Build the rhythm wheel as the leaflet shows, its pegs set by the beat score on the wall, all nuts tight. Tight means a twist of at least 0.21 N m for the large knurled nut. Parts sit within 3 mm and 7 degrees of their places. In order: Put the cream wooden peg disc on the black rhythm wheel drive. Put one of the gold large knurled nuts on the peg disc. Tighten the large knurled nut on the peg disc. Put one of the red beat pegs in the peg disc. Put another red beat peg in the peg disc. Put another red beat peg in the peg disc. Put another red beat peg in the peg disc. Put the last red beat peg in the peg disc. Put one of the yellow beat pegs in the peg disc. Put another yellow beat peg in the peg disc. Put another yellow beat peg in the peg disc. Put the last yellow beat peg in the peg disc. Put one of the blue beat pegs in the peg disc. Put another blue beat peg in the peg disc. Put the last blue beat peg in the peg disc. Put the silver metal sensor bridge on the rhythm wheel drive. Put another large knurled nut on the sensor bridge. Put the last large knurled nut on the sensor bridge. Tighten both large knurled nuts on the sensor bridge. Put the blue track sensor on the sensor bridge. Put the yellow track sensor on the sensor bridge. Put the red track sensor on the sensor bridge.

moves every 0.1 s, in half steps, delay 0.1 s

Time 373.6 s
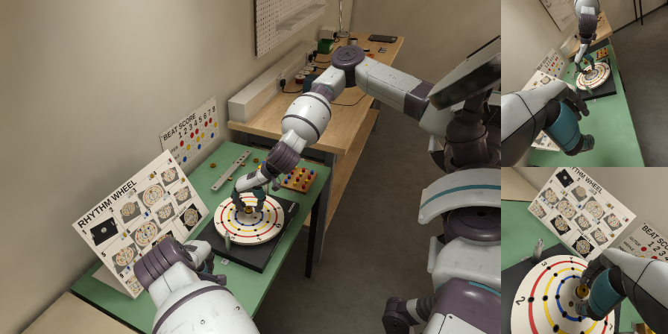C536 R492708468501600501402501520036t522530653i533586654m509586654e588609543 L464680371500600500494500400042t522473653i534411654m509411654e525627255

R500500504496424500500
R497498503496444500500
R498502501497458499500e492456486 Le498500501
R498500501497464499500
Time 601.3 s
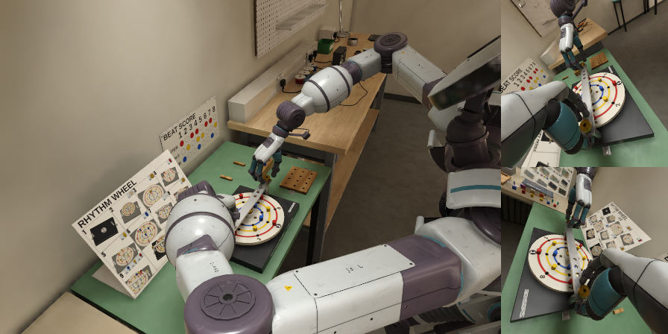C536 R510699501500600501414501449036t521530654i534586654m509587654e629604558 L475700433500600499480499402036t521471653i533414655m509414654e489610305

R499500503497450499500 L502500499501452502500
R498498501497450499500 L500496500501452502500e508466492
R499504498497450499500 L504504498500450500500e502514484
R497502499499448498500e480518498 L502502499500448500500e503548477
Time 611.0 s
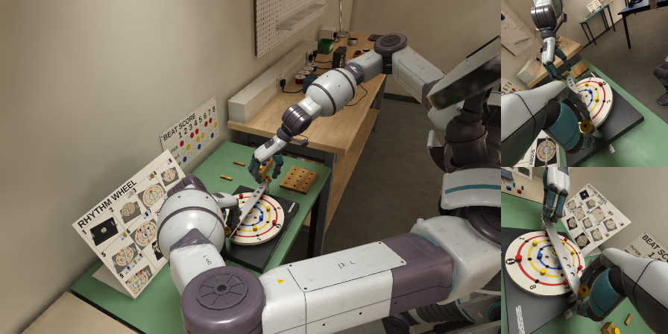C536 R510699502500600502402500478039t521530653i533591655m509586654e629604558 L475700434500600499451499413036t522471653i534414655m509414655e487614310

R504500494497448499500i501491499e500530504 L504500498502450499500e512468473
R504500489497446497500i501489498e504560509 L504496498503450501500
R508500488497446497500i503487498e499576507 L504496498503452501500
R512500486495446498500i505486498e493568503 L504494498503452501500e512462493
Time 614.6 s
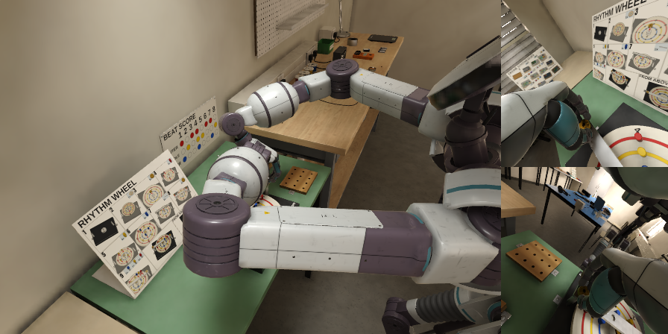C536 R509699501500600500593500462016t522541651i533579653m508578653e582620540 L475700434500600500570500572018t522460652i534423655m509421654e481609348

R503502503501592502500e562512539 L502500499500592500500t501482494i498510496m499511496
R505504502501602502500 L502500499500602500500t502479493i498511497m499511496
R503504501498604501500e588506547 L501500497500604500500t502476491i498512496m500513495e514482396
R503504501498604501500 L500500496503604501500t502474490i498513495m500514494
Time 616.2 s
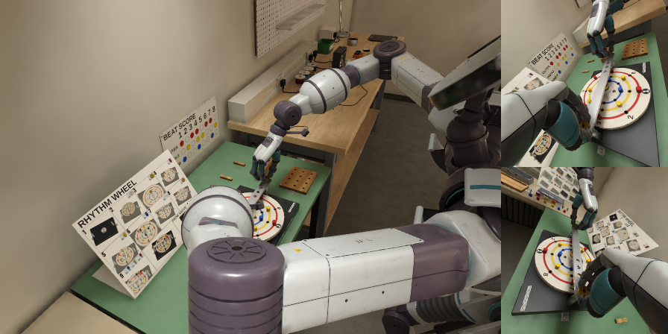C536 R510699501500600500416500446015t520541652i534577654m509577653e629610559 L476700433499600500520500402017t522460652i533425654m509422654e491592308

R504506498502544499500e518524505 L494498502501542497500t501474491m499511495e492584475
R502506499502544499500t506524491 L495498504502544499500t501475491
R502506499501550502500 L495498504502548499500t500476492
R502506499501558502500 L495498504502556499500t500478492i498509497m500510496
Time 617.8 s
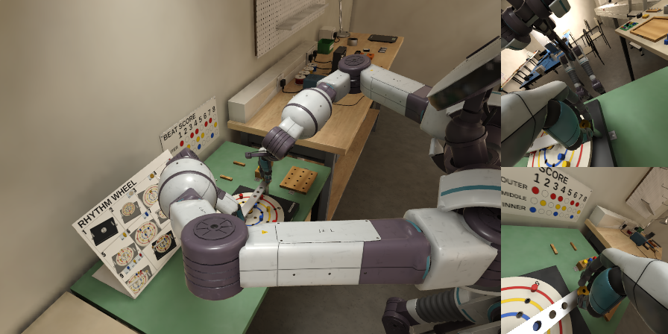C536 R510699500499600499498501600015t521541652i534578654m509577653e593618547 L474700433500600501407500536016t523460652i534424654m508422654e481617345

L506498508496552502500e502490536
Lt498479492m500511495
R500500500502500499500
Rt506523492i497487496m499490496 Lt497480493
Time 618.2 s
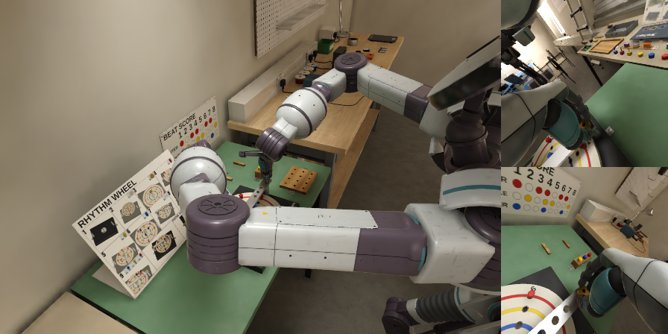C536 R510699500500600499506501600015t521541652i534578654m509577653e590616545 L474700434500600500428500570016t523459652i534424654m508422654e481615354

Rt503514496i498492498m500494498 Lt498488496i499506498m500506497
Rt500502500i500498500m500499500 Lt500498500i500501500m500501500
Rt499500500i501500500m501500500 Lt500501500i500499500m499500500
Rt500500499i500501500m500501500 Lm500499500
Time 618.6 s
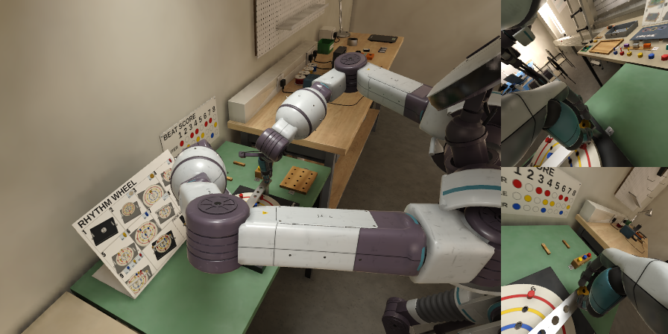C536 R510699500500600500506500600017t522540652i534578654m509577654e590616545 L474700434500600500428500570018t523460652i534423654m509421654e481615354

Rt500500499 Lt499500500i499499500m500499500
Rt500500499i499501499m500501499 Lt499500500
Rt500497500i500504500m500505500 Lt499503500i500497500m500496500
Rt500492501i500508500m500509500 Lt498508500i500492499m500494500
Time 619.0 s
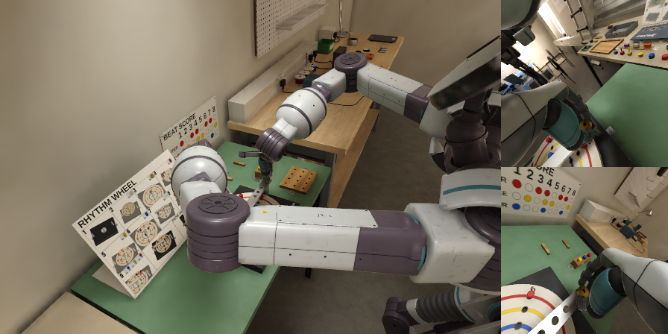C536 R510699500500600500506500600020t521538652i534580654m509578654e590616545 L474700434500600500428500570022t524462653i534421655m509420654e481615354

Rt500490501i500508500m500509500 Lt497509500i500492499
Rt500494501i499503500m500504500 Lt498506500i499495500
Rm500500501 Lt499502500
hold
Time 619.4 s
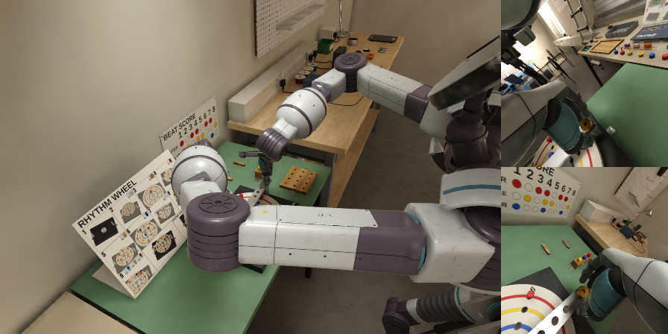C536 R510699500500600500506500600037t521530653i534588654m509587654e590616545 L474700434500600500428500570037t522470653i534413654m509414654e481615354

R500500500500484500500e511490506 L500500500500486500500i500501500
R503502501500448500500 L500500500500448500500
R503500503500414500500e572474536 L499500498502414499500e498512444
R505500502498400501500 L500500496502398499500
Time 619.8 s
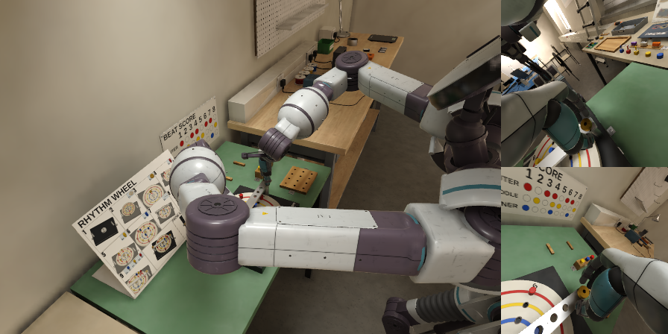C536 R510699500500600500491500600036t521530653i533586654m509586655e593615546 L474700435500600500419500559037t522471653i533413654m509414654e481616352

R505498502498396501500e609482545 L500496496502398499500e503506411
R505500502498396501500 L501498497504398498500
R502500504496396502500e611490535 L499498498504398498500e512498397
R502502504496400500500 L501502497504400498500
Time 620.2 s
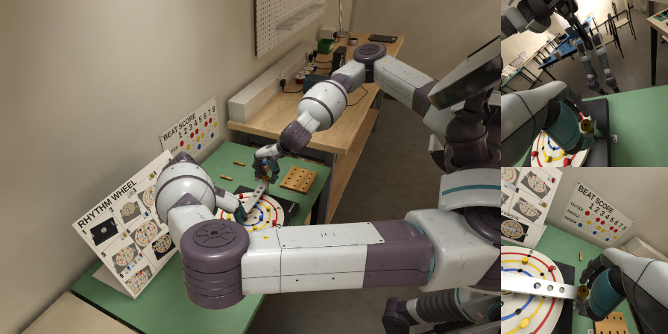C536 R510699500501600501428500569036t521530653i533586654m509586655e612611554 L474700434499600499400499491037t522471653i533414654m509414654e481617336

R500498504496406502500e582488519 L499498498504406498500e519488403
R502498504496416502500 L501498497504418498500
R502498504496426502500 L501498497504426498500e521482423
R500500504496432500500e517466499 L501498497504432500500e513492455
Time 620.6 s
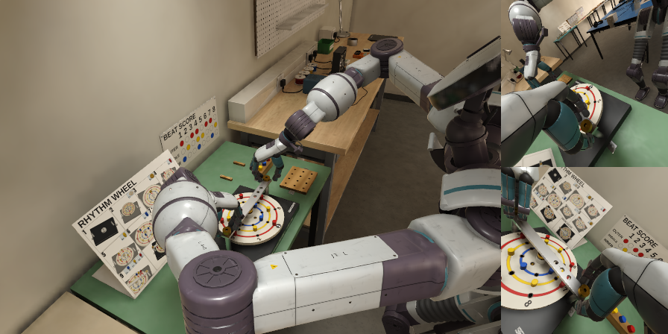C536 R511700501501600502400501510036t521530653i533586654m509586655e627608558 L474700434500600498426499432037t522471653i533414654m509414654e484615318

R499500503496438500500i500497500 L500500500504440500500e518474451
R500500500496444500500i501494500 L502498499504446500500
R502498495496448500500i501492500e496506502 L501496497504450500500
R504502494497448499500i502490499e501544506 L506500498503450501500
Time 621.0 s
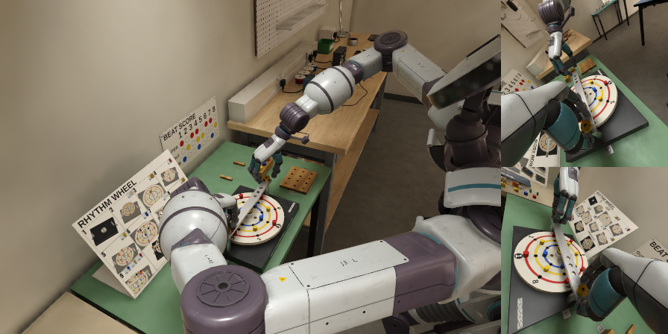C536 R510699502500600501406500467039t521530653i532593655m509586655e629602558 L474700434500600499462499408037t522471653i533414654m509414654e488610309

R506500489497448497500i502489499e502570510 L504498498503452501500e509452485
R510500487497448497500i503487498e499576507 L504494498501454502500
R513500486496448495500i504486497e490564502 L506498498501456502500e509444507
R516500482496448495500i505485497e480544498 L505496496501456502500e506468499
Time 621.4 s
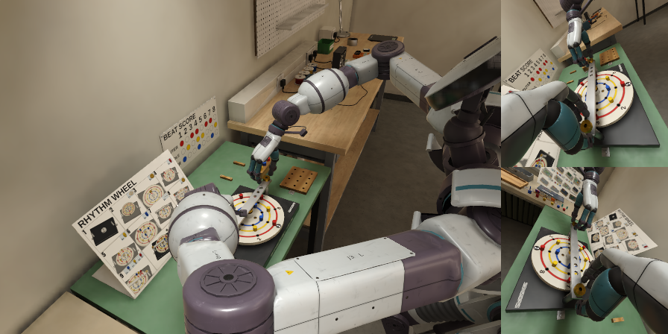C536 R508699504498600502421500439039t521530653i529593656m509586655e629613559 L474701434501600500495500400036t522471653i534414654m509414654e490601306

R517500479496444495500i506483496e470532496 L507498495500454500500e502506488
R521500478496440495500i507482496e465528493 L507496495500452500500e499540477
R525500478497438493500i507481496e474522496 L509496496501450502500e500564474
R532498478496436491500i508481496e473516494 L507496495502448504500e498572479
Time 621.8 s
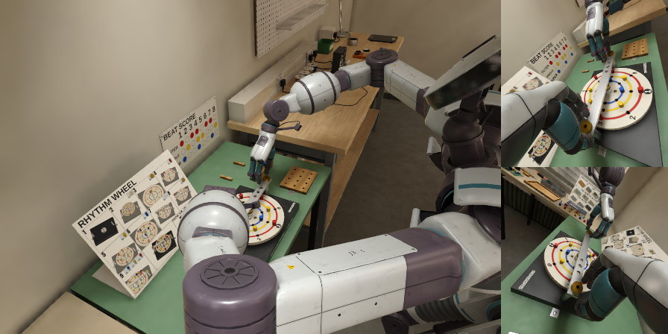C536 R505699505496600502443499418038t521530653i528592655m509586655e624619558 L474701434502600499527499404036t522471653i534415654m509414654e491600304

R536498478498428490500i508481496 L507496495499440503500e494566496
R538500477497414488500i510481495 L510492498499430503500e488546518
R523498492499406494500i504492498 L511492500501420502500e484528538
R501500502499400494500i500497499 L502500504501410502500e477514562
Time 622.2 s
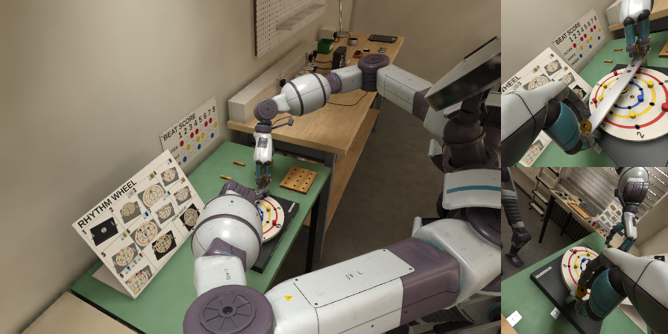C536 R509699501498600501483500401031t521530653i536577652m509586655e615622556 L475700434501600500564499423036t522471653i533414654m509414654e490612303

R490504502499396494500i499509503 L493506505498402501500
R488504498499394494500i498512503e394500450 L497508503498398501500e468514603
R494498496503394497500i497511503e402482449 L501502502498398501500e472506617
R500494496504396498500i497507501e411476449 L505498502496398500500e475496624
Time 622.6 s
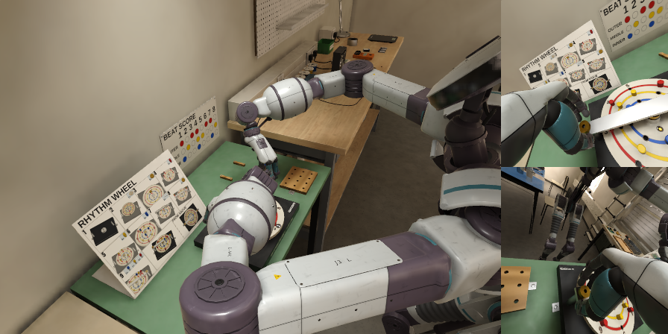C536 R509700502499600499551499414032t521530653i536580653m509585654e596624548 L475700434501600502598499480036t522471653i533414654m509414654e485616317

R500494496503402497500i499503500 L505498502496398500500
R499498498503436497500i500501500 L503500503496396500500e487500612
R497500499 L501504502495404498500e495462609
Ri500499500 L499500503493438499500e500450581
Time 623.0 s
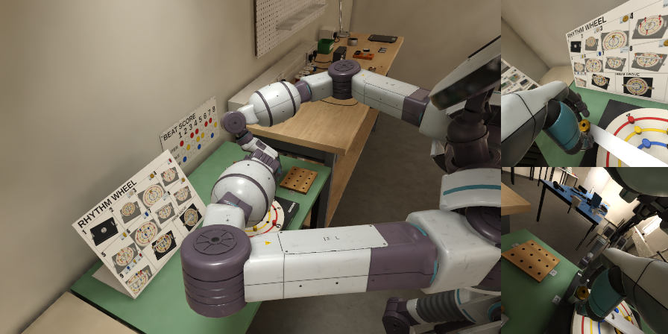C536 R509699501499600499592500461036t521530653i534587654m509586655e583621541 L475700434500600503587499550036t522471653i533414654m509414654e481617338

L503498501493474499500
hold
hold
hold
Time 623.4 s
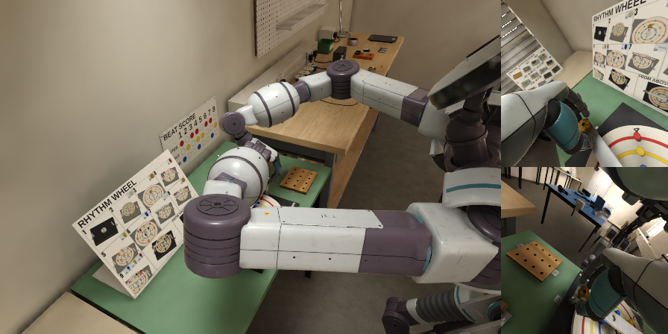C536 R509699501500600500593500462035t521530653i534586654m509586655e583621540 L475700435500600500570500572036t522471653i533414654m509414654e481611348

L500500500500500500500
Rt500502500i500497500m500496500 L501500502t500498500i500503500m500503500
Rt500506500i500494500m500495500 Lt500494500i500506500m500507500
Rt500509500i500491500m500495500 Lt500491500i500509500m500510500
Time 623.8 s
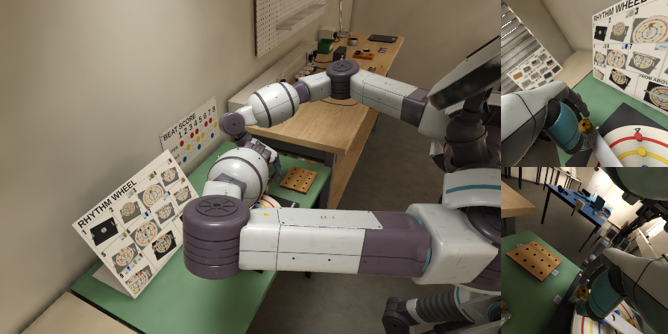C536 R509699501500600500593500462035t521530653i534585654m509585655e582621540 L475700435500600500570500572036t522470653i533414654m509414654e481611348

Rt500505500i500496500m500495500 Lt500491500i500504500m500505500
Ri500495500m500495500 Lt500497500i500505500m500499500
Rt500502501i500501500 Lt500498500i500499500
Rm500500499 Lt500492498i499505499m500507498
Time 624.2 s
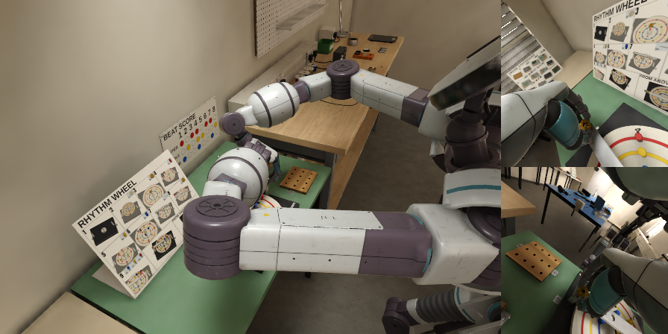C536 R509699501500600500593500462022t521537653i534579655m509579655e582621540 L475700434500600500570500572021t522462653i534421655m509420655e481611348

Rt500503499i499497499m500496498 Lt501483495i499510497m500512496
Rt501513495i499490497m500491496 Lt501489497i499508498m500510497
Rt501516494i499489497m500489496 Lt501487496i499508498m499509497
R501502502500520500500t501517495i499489497m499489496e509498507 L501500502500522500500t501484495i498509497m499510496
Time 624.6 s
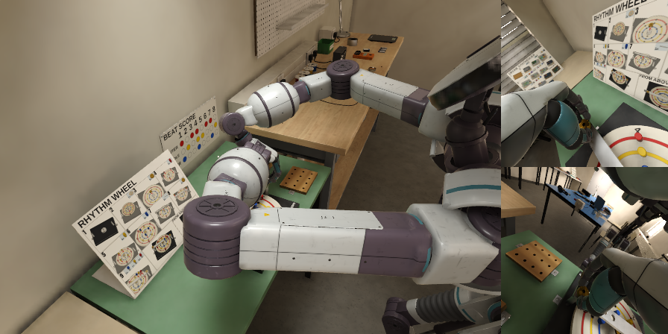C536 R509699501500600500593500462019t522539653i534579654m509578654e582621540 L475700434500600500570500572018t522460653i534422654m509421655e481611348

R501502502500560500500t502521493i498488496m499488495 L500500500500560500500t501482494i498510497m499511496e503480457
R502502504501590502500t503525491i497486496m499487495 L502498499500590500500t501484495i499509497
R502502504499602503500e575512544 L502498499500602500500t502482494i499509497m500511496e507474405
R503504501498604501500t504523492i497487496 L502498499502604499500t502479492i499510496m500512495e515480393
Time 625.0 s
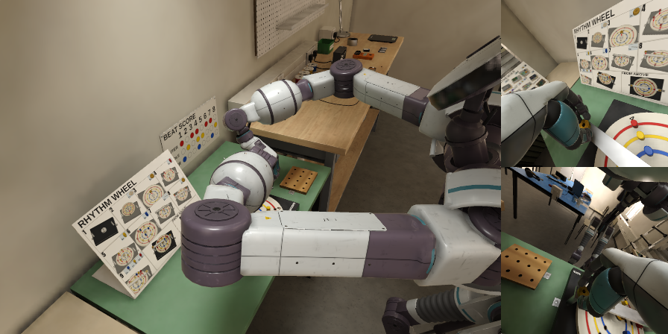C536 R509699501500600501574501433015t520540652i534577654m509576654e588621544 L475700434500600499590500543017t522460652i533423654m509421654e482608341

R503504501498606501500t504522492i497488496m500489495 L499498498503602501500t502477492i498511497m500513495e520484389
R503504501499604503500t504520493i498489496m500490496e600498544 L499498498503602501500i498510497
R505504502499604503500t504519494i498490497m500492497 L497498499502604499500i498510497
R503502503499600503500t504518494i498492497e604484534 L497498499504598498500e527496406
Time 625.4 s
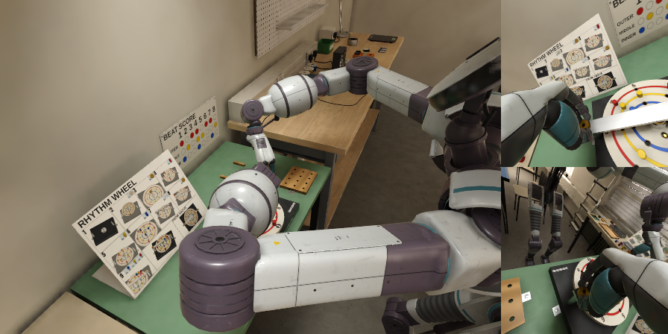C536 R509699501501600501510501401016t520540652i534576654m509575654e606622553 L475700434500600498596500473017t522460652i534424654m509422654e485604320

R505504502499592503500t504517495 L497498499504588498500t502478492i499509497m499512495
R504504500499582503500m500492497e573472519 L497498499504580498500t501480493i499508497m499511495e521482452
R504504500497568503500 L496498500502568499500t501481494i499507498m499510496
R504504500499554503500 L496496502502554499500
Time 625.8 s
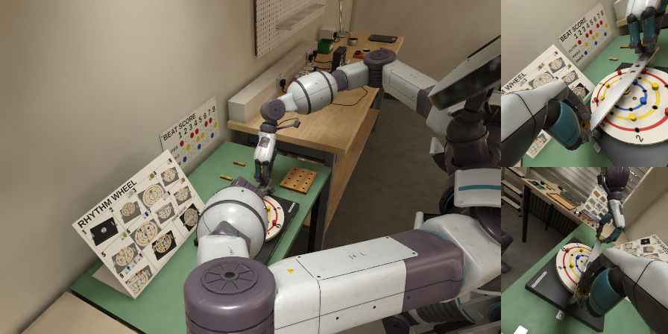C536 R509699502501600501448501415016t521540652i534577654m509576654e622617558 L476700434500600499560499420017t522460652i534425654m509422654e490602306

R504504500499548503500t504518494i498491497e530472504 L496498502501548497500t501480493i498507498e506458508
R504504500501546502500 L496498502501546497500e504452515
R504504500500546500500t504519494i498490497m499491496 L494496502502544499500
R504504500500546500500t504520494i498489497m499490496e515484500 L495498504502542499500e497524497
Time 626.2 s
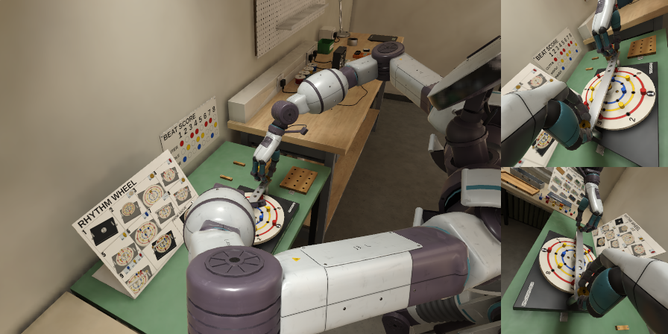C536 R510699501500600500421500439016t521540652i534577654m509576654e629611559 L476700433500600499527499404017t522460652i533424654m508422654e491594307

R504504498500546500500t504521493i498488496e517508504 L495498504500542500500e492564482
R504504498502544499500e518530505 L494496502499544498500e495584478
R504504498502544499500t504520494e516544506 L495496504501544497500
R502504499503552501500 L495496504502550499500
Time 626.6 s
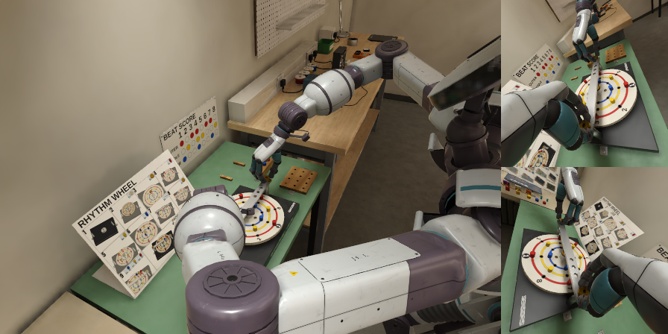C536 R510699501500600500406500466015t521541652i534577654m508576654e632612559 L475700433499600499497499400017t523461653i533424654m508423654e490604304

R502504499501562502500 L497496503502560499500
R502504499501568502500t504518494i498489497 L495498504500566500500
R501504497501576502500 L495498504499574498500t498480493e480538550
R501504497502586499500 L496496506499584498500
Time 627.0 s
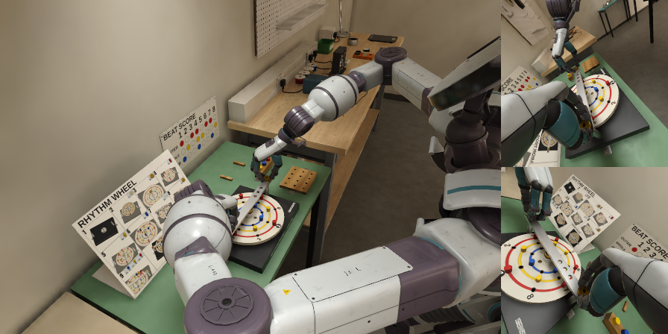C536 R510699501500600499400500506015t521541652i534577654m508576654e631618560 L475700433499600500458500409017t524461652i533424654m508423654e488615307

R501502497502594499500t504516495m500491497e419512483 L496498506499594498500e475522589
R501502497502600499500t503515495m500492497 L497498508497600499500
R498502496504604500500i498489497e389512465 L499496507498602501500e475506609
R498502496504604498500 L499498509498602501500
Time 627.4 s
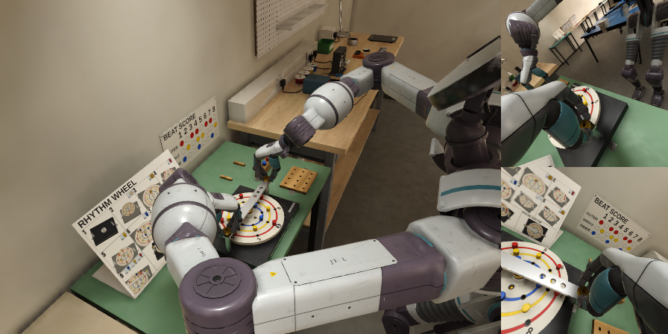C536 R510699500500600498424501565016t522541652i534578654m508576654e618621557 L474700433500600501412500452017t523460652i534423654m508423654e483620322

R498500496504604498500t503515495i498490497m500493497e386514453 L499496509496602502500e487490610
R498500496503604497500t503514496e388478448 L501498508496604502500e491472611
R499500498503582497500e408452453 L502496510496604502500e497470599
R499498498504544498500 L504496509496604502500t497479493i499509497e501480582
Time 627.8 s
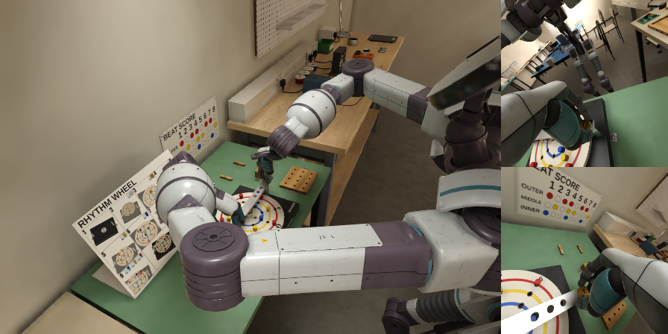C536 R510699500499600498487502599016t522540652i535577654m508576654e597622549 L474700433500600502402500522017t523460652i534423654m508422654e481619342

L505496507496580502500e501490558
L505496507496542502500i498510497m500511495e502490534
Rt503512497i498492498m500494498
Rt503509497i498493498m500496498
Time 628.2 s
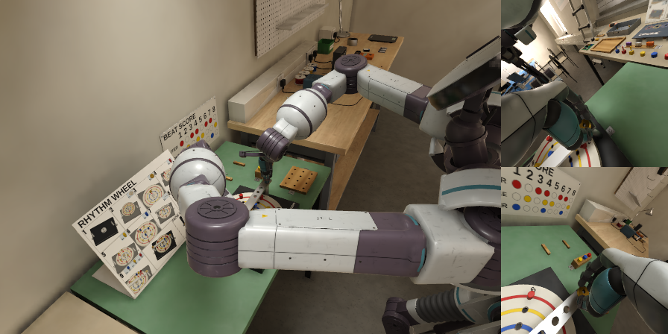C536 R510699500499600500506500600016t521540652i534577654m508576654e591618545 L474700434501600500428500569017t523460652i534423654m509422654e481616353

L504498505
Rt501505499i499496499m500498499
Rt499500500i500499500m500499500
Ri501500500m500501500 Lt496481493i499509497
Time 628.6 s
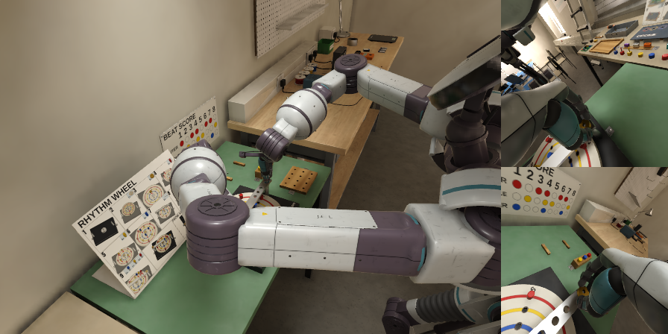C536 R510699500500600500506500600017t522539652i534578655m508577654e591618545 L474700434500600500428500570017t523460652i534423654m509422654e481616354

Rt500499500i500501500
Rm500501500
Rt500499500i499501500m500501500
Rt500495500i500505499m500505499
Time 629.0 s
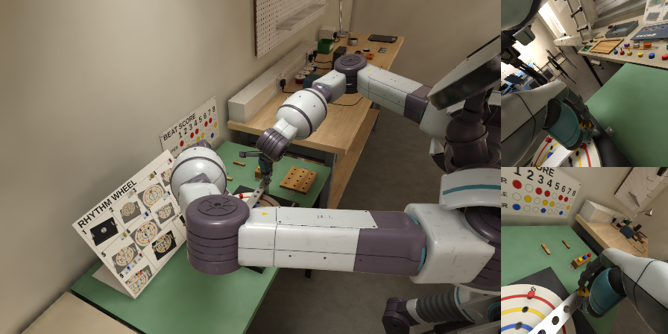C536 R510699500500600500506500600020t521538653i535579655m508579655e591618545 L474700434500600500428500570017t523460652i534423654m509422654e481616354

Rt500492500i499508499m500509499
Ri499508499m501510499
Ri499504500m501504500
Rt500498501i500500501
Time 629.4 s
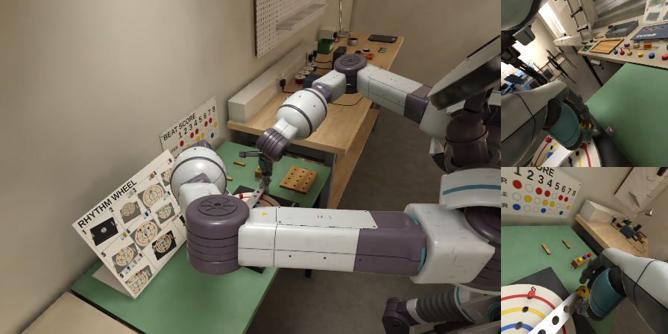C536 R510699500500600500506500600036t521531653i534587654m509588654e590618545 L474700434500600500428500570017t523460652i534423654m509422654e481616354

Rm500498501
R501500502500480500500
R503502503499442498500e542480521
R506502504499414498500
R507500506498404501500e592478541
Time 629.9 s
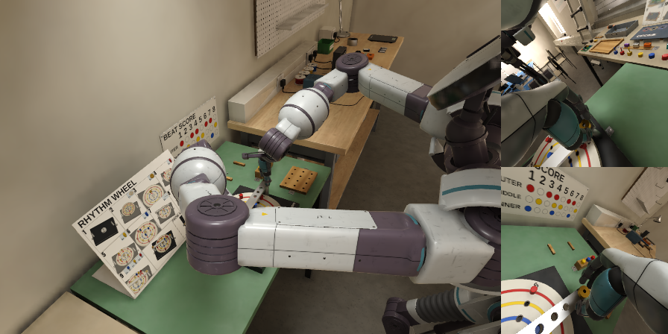C536 R509699500500600500489500599036t521529653i534586655m509586655e594616547 L474700434500600500428500570017t522460652i534423654m509421654e481616354

R506500504498402501500e601484542
R504500505498402501500 Lt497479493i498509497
R504502505496402502500e606494533
R504500505496402502500
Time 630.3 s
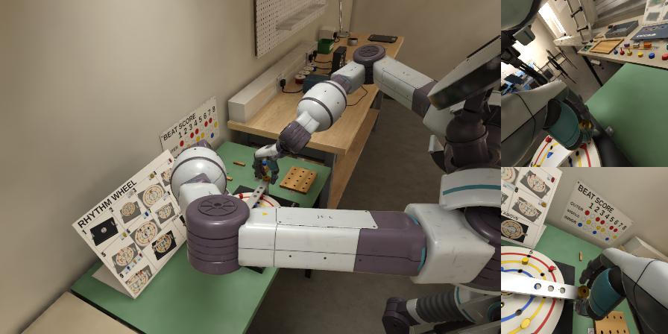C536 R510699500501600501429500570036t521530654i534586655m509586655e612613554 L474700434500600500428500570017t522460652i534423654m509422654e481616354

R504498505497422503500
R502498506497458503500
hold
hold
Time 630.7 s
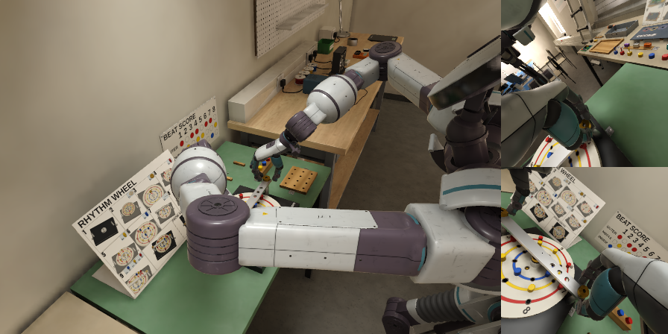C536 R510699501500600501403500525036t521530654i534586655m509586655e626612558 L474700434500600500428500569017t522460652i534423654m509422654e481616354

R502502499
Lt497480493
hold
hold
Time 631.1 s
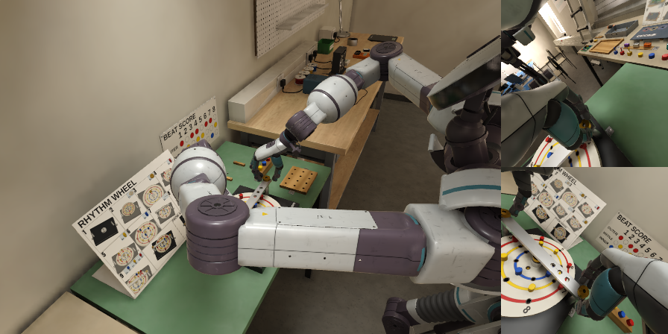C536 R510699501500600500403500525036t521530654i534586655m509586655e627612558 L474700434500600500428500570017t522460652i534423654m509422654e481616354

hold
hold
R502500499
hold
hold
R503500501
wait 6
Rt501505500i500495500m500496500
Rt501506500i500494500m500495500
Rt500506500i500493500m500495500
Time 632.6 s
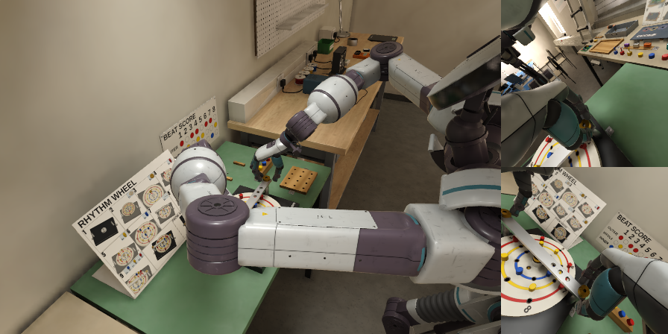C536 R511699500500600500403500525035t521530654i534586655m509586655e627612559 L474700434500600500428500570017t522460652i534423654m509422654e481616354

Rt500505500i500493500m500495500
Rt500505500i500498500m500495500
Rt500505500m500495500
Rt500505500i499500499m500499500
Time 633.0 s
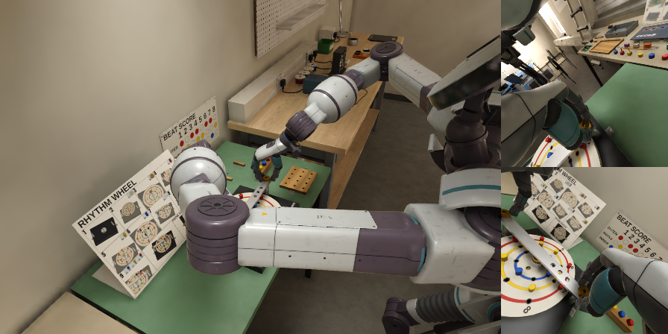C536 R510699501500600500403499525022t522537654i534581656m509580655e627612559 L474700434500600500428500570017t522460652i534423654m509421654e481616354

Rt500501499i499496499m500498499
Rt501511496i499490497m500493497
Rt502522492i498484496m499487495
Rt503530489i497480494m499484493
R504500498499500498500
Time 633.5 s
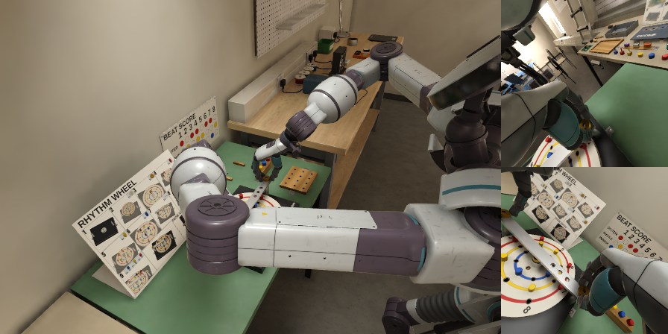C536 R510699501499600500403499525018t522541653i534580655m509578655e627612559 L474700434500600500428500570017t522460652i534423654m509421654e481616354

R504500500499508498500t503529489e489494496
R502500499500524500500e478496494
R502500499500536500500
R504502498500540500500
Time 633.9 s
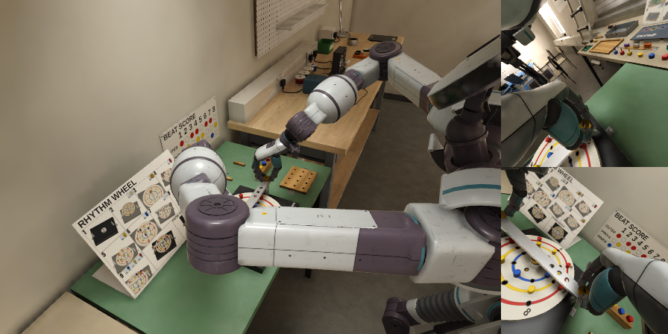C536 R510699500500600500405500532015t522542653i534578655m509577654e625611558 L474700434500600500428500570017t522460652i534423654m509421654e481615354

R504502500502542499500
R504502500502542499500e458500490
R503502501502542499500
R503502501501542497500
